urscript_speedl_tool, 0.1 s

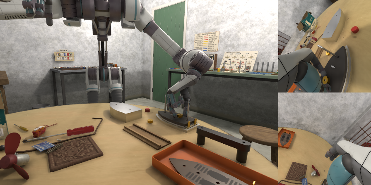R -310 -132 564, 0 100 0, 25 0 -97, 119, tips 21 -14 152, 30 130 154, 6 130 155. L 181 238 685, 7 95 -32, 98 -1 19, 13, tips 22 -35 153, 23 -81 155, 9 -55 79. Base. Camera 291, 0 21 98, 100 0 0

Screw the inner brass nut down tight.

speedl(in_tool([0.000, 0.000, 0.000, 0.00, 0.00, 0.00]), a=5) # right
rq_move(0) # right
set_thumb([0.000, 0.000, 0.000]) # right
set_index([0.000, 0.000, 0.000]) # right
set_middle([0.000, 0.000, 0.000]) # right
speedl(in_tool([-0.001, 0.002, -0.005, -0.57, -0.04, -1.49]), a=5) # left
rq_move(220) # left
set_thumb([0.000, 0.000, 0.000]) # left
set_index([0.000, 0.000, 0.000]) # left
set_middle([0.000, -0.005, 0.050]) # left
set_base([0.000, 0.000, 0.00])
